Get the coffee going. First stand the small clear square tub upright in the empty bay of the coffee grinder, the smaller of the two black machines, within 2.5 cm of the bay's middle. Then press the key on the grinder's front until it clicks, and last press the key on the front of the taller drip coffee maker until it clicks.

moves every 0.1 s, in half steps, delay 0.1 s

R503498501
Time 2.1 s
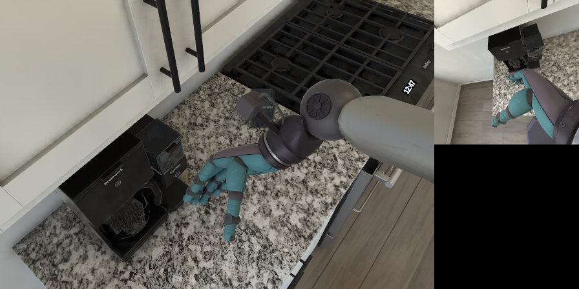C554 R493625306456558432446543572096t515488623i521606624m504606625r487607622l472604602e594562261

hold
Ri501500500r500489501l500498501
R503500498i502500500m501500500r500458494l502476507
Rm502500500r502436467l506446496
Rm502500500r503447447l507438468
Ri501500500r502475452l504461454
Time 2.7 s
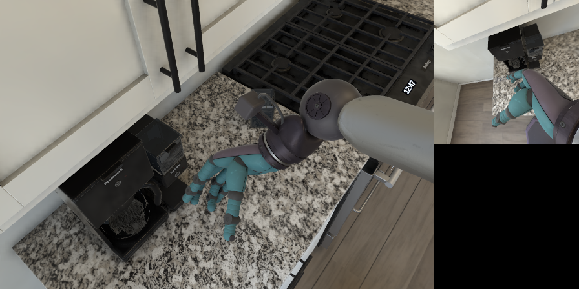C554 R493625306456558432446544572096t515488623i523605624m505606625r488552605l476565606e594562261

Rl501487464
Rl501500485
Rl501500497
R504508503501504497500r500500499l501500498
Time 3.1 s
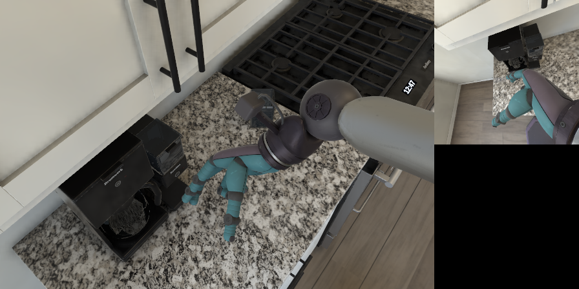C554 R493625306456558432446544572096t515488623i524605624m506606625r490540567l478539564e594562261

R506522506504508491500
R508540514507516484500l500500498
R511556524512522480500l500500498
R513566539515528478500
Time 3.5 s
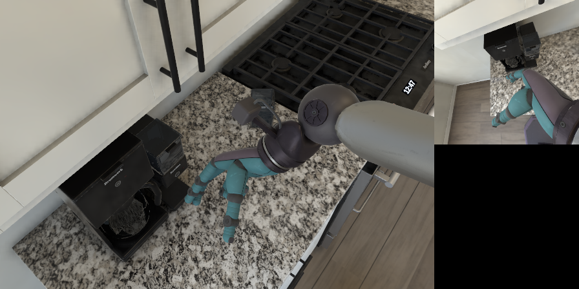C554 R494629307456562435451545575096t515488623i524605624m506606625r490540566l479539562e594562261

R513568552521532479500
R516564565524534482500
R516556574527536487500
R516550583529536491500
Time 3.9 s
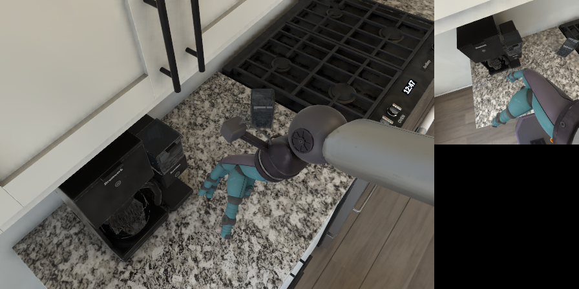C554 R495641316454574450472541587096t515488623i524605624m506606625r490540566l478539560e591563262

R517542591531534494500
R516536599534532499500
R517532605534530504500
R518526609536528507500
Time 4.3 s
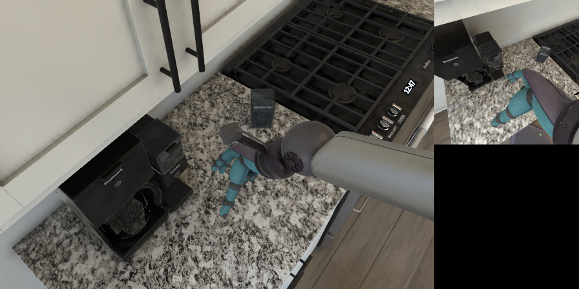C554 R498650333450583475493525597096t515488623i524605624m506606625r490540566l478539560e586564263

R519522616537526509500
R521520619537522513500
R523520623537518516500
R526522625536514519500
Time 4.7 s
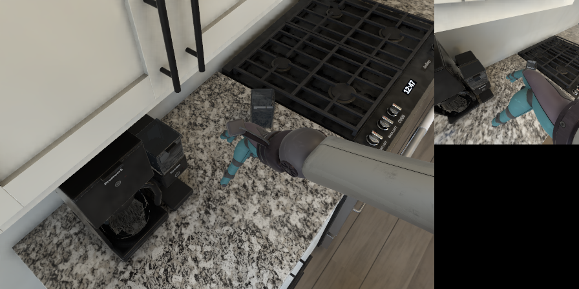C554 R500654353444583501507504600096t515488623i524605624m506606625r490540566l478539560e575566264

R527528627532508521500
R534538626526504522500
R539548623521500525500
R547558616513496527500
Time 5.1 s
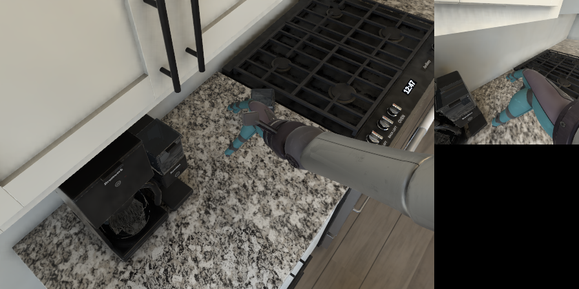C554 R505660379434572521514484598096t515488623i524605624m506606625r490540566l478539560e568573283

R553568608505492529500e527558647
R561576601499492531500e540566645
R568580593494490531500e550576639
R574584587491492533500
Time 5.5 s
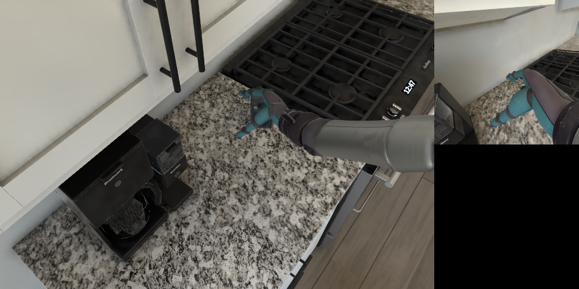C554 R512670395424561521513482598096t515488623i524605624m506606625r490540566l478539560e571581302

R580584581488492532500
R585582578486492533500
R588580575485494531500
R589578574485494531500
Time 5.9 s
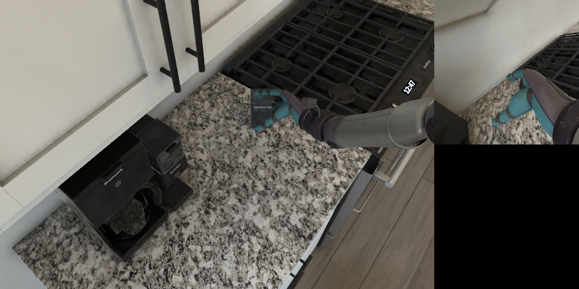C554 R524684410412546513510491599096t515488623i524605624m506606625r490540566l478539560e583596324

R589574574487496530500
R589570576490496526500
R584566581492496523500
R572560588495498516500
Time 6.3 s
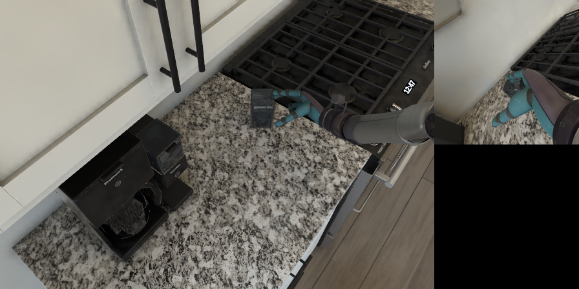C554 R540697423405530507507501600096t515488623i524605624m506606625r490540566l478539560e596615338

R557550594
R535534588503500501500
R516518574507502496500
R502506549
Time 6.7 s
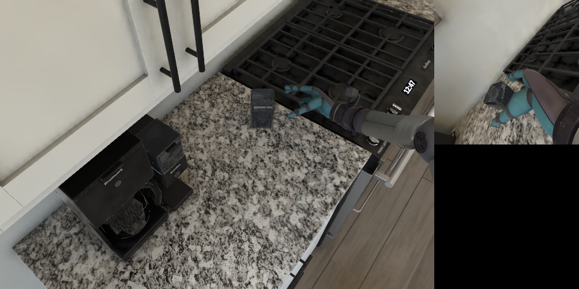C554 R551707441403524504505503600096t515488623i524605624m506606625r490540566l478539560e601641344

hold
R497496506
R498496501502502499500
R499496498
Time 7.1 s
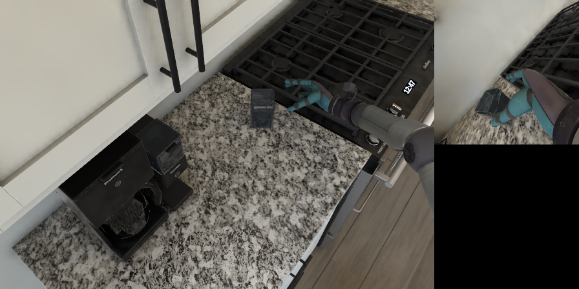C554 R551708446403525506506500600096t515488623i524605624m506606625r490540566l478539560e601645344

hold
hold
R494506494
R484518493
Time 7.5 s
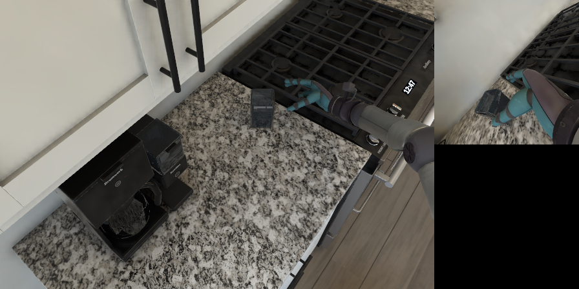C554 R551708446404525506507500600096t515488623i524605624m506606625r490540566l478539560e600645344

R473532492500502500500
R463540491t500501500m500499500
R457540492
R453536494499502498500i500499500
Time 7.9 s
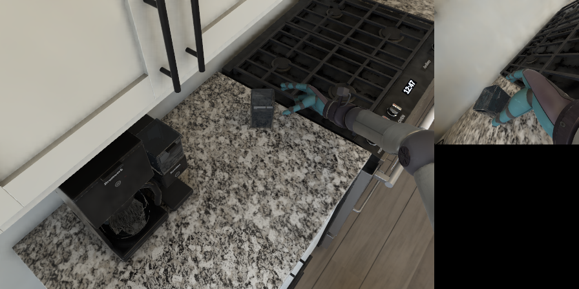C554 R547713445404525507507500600096t515488623i524605624m506606625r490540566l478539560e599648344

R455524498m500499500
R457516497
R469508499
R483502498
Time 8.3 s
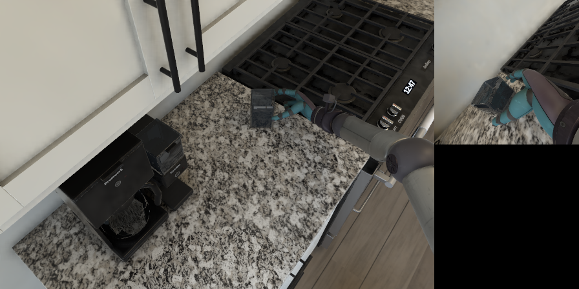C554 R538718445404526508508500600096t515489623i524604624m506605625r490540566l478539560e594654344

hold
Rt500502501i500499501m500499500
Rt500516501i500485501m500488500
hold
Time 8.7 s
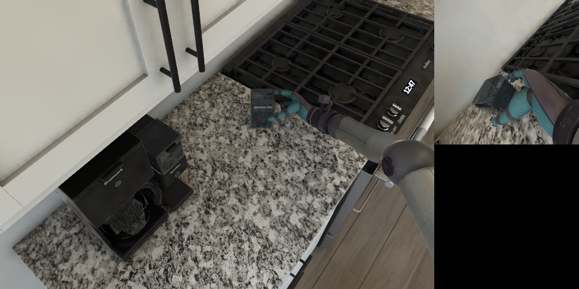C554 R537719445404526508508501600096t515490623i524604625m506604625r490540566l478539560e593655344

Rm500488500
Rt500502501i500503500m500499500l501500499
Rt501521502i499493502m500492500r500501498l501500497
Rt502538498i499483502m500484499r500500497
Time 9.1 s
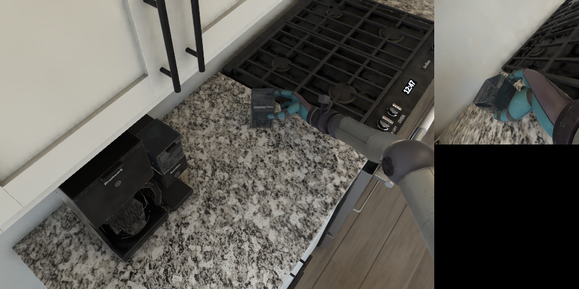C554 R537719445404526508508501600078t515501624i524593625m506594625r490540566l478539560e593655344

Rt503545493i499478500m500479497
Rt503545491i499476499m500477496r500500497l501500497
Rt503545491r500500497
hold
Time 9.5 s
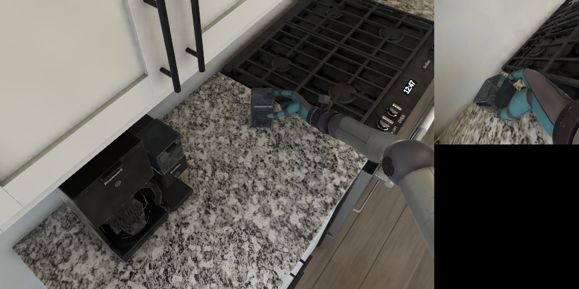C554 R537719445404526508508501600074t515504625i524592626m506593625r490540563l479539556e593655344

Rt503546491m499478497r500500497l500500498
hold
Rr500501497l500501498
hold
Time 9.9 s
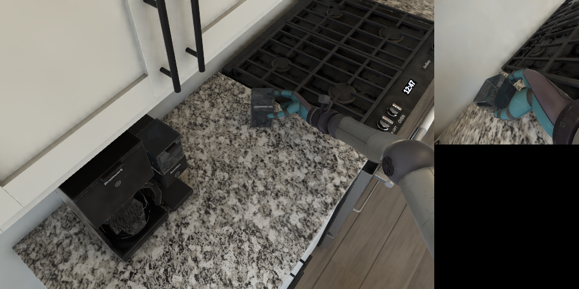C554 R537719445404526508508501600074t515504625i524592626m506593625r490540560l479539554e593655344

R499496494
Rr500501498l500501498
hold
hold
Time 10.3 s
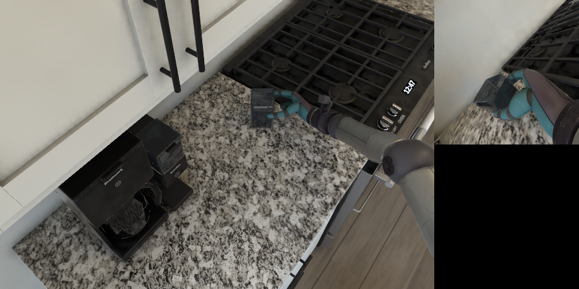C554 R537719445404526508508500600074t515504625i524592626m506593625r490541557l479540552e593654344

R501492497
R501476493r500502499l500501500
R498456488501502502500
R487444464501506502500
R473446435502512499500
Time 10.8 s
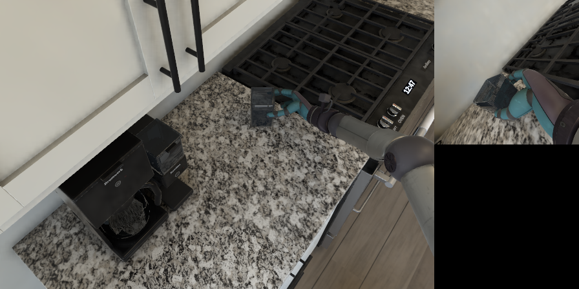C554 R537715444404526508509500600074t515504625i524592626m506593625r490542556l478542551e593650344

R459462406500516500500
R451480388500518500500
R447494381500520500500e463420475
R446498379500520500500e450434473
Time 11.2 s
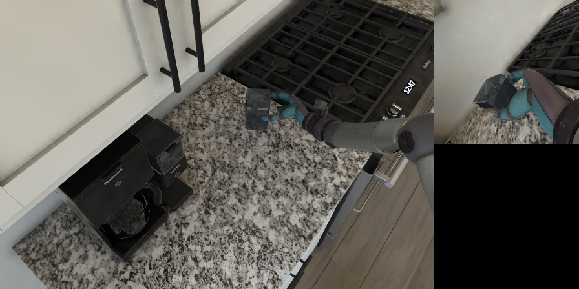C554 R531708432405525517518500598074t515504625i524592626m506593625r490543556l478542551e592630342

R446500379500520500500e442446470
R448500378500520500500
R448500378500520500500
R448500378500520500500
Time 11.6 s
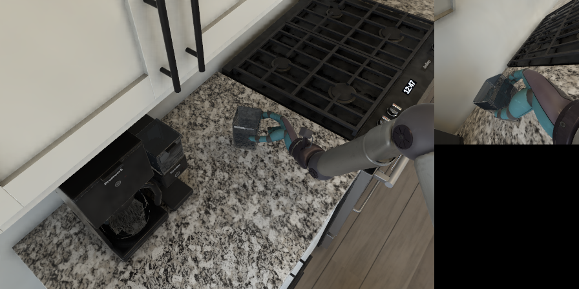C554 R520708409408526530532500595074t515504625i524592626m506593625r490543556l478542551e580618336

R447500381500520500500
R447500381500522500500t502545491
R447500381500522500500
R447500381501522502500
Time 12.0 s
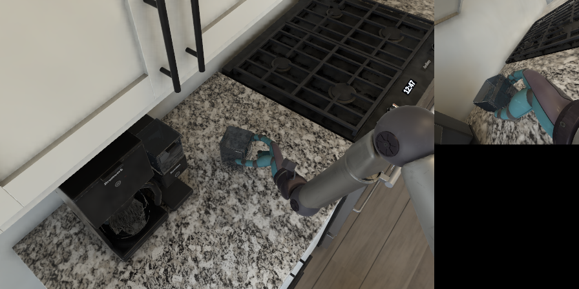C554 R511708388413526542544500590074t515504625i524592626m506593625r490543556l478542551e569615330

R447498381501520502500
R447500381501520502500
R445500386500520500500
R444504392500520500500
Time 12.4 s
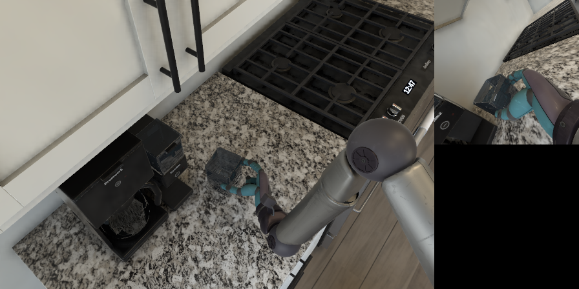C554 R502708371418526552553500585074t514504625i524592626m506593625r490543556l478542551e560616326

R440508405500518500500
R438514422501514502500
R443518452
R452518476
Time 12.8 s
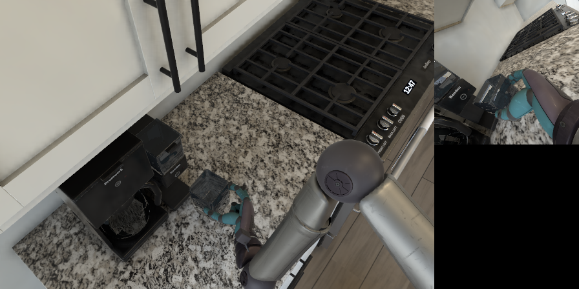C554 R490710353425526561563500578074t514504625i524592626m506593625r490543556l478542551e545623318

R472512495
R488506500500500500500
hold
hold
